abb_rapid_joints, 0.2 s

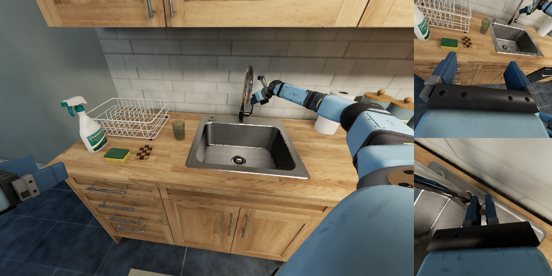R joints 63 73 -63 56 -80 40 -21, 681 -831 140, 74 -5 -67, -8 -100 -2, 12. L joints 74 52 -77 128 43 -28 -134, 534 85 265, 53 -80 -26, -82 -57 9, 94. Torso joints 334. Camera 137 -53 511, 64 -50 -58, -61 -79 0
T_ROB_R: MoveAbsJ [63.0,72.9,-63.5,56.5,-79.9,40.2,-21.4], vmax, fine, tool0;
T_ROB_R: g_MoveTo 12.4;
T_ROB_L: MoveAbsJ [74.5,51.7,-77.3,127.7,43.0,-27.8,-133.5], vmax, fine, tool0;
T_ROB_L: g_MoveTo 94.0;
Set_torso [334.1];

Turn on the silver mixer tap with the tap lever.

T_ROB_R: MoveAbsJ [63.0,73.0,-63.6,56.5,-80.5,39.8,-21.6], vmax, fine, tool0;
T_ROB_R: g_MoveTo 8.8;
T_ROB_L: MoveAbsJ [74.5,51.7,-77.3,127.7,43.0,-27.9,-133.5], vmax, fine, tool0;
